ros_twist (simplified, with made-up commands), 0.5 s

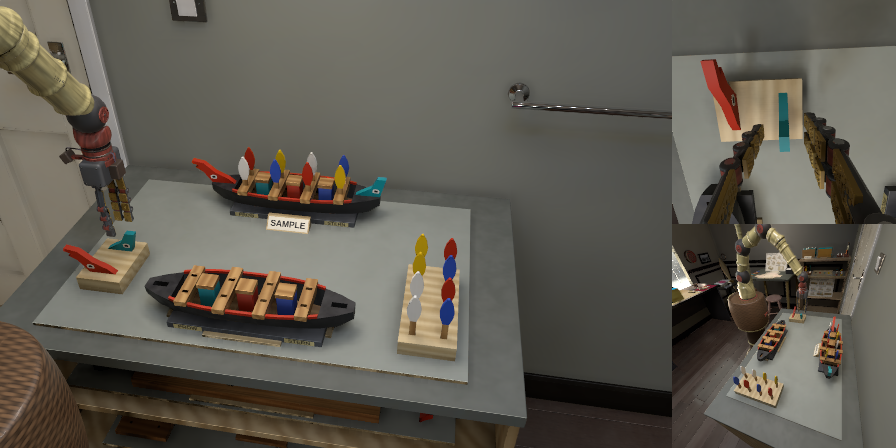R 593 -19 130, -1 0 -100, 100 -2 -1, 52. Base. Camera -464 -735 966, 79 14 -59, 17 -99 -1

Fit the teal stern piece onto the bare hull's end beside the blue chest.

twist: {linear: {x: 0.000, y: 0.000, z: 0.000}, angular: {x: 0.00, y: 0.00, z: 0.00}}
gripper: {position: 0.029}
cmd_vel: {linear: {x: 0.000, y: 0.000}, angular: {z: 0.000}}
